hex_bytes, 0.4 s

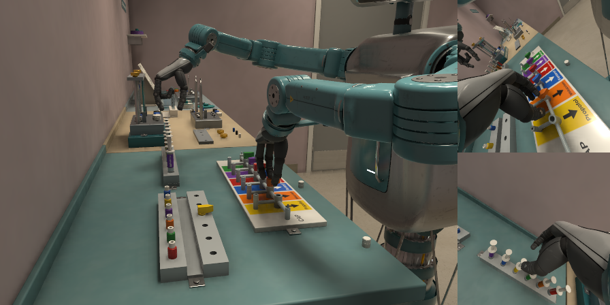R -162 142 1017, 5 97 -24, -98 0 -20, 21, tips 15 22 124, 15 72 125, 6 44 74. L 93 263 766, 0 100 2, 31 2 -95, 28, tips 15 -25 124, 24 -68 125, 7 -68 125. Base. Camera 335, 0 26 96, 100 0 0

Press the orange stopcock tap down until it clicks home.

800800800800800800C6D80080080080080080080080080077A80F6D98037F781AB388008008008008177FE800800800800800800
